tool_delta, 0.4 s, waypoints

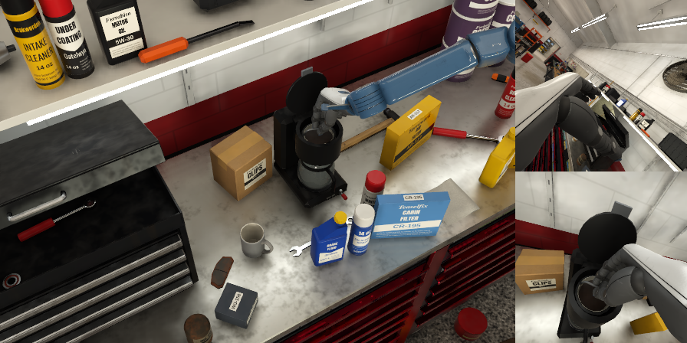R 160 1227 1192, -28 96 1, -17 -6 98, 1, tips 21 54 177, 33 77 178, 10 75 178, -14 61 79, -31 60 72. L 477 850 137, -55 -6 83, 79 28 54, 136, tips 21 15 175, 30 -148 177, 6 -149 178, -18 -150 173, -40 -147 146. Camera 1530, -2 77 64, 100 3 0

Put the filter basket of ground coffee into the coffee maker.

R495498515500500500499t500513496i499494498m499493497r500500500l501500500 L501501499500500500500
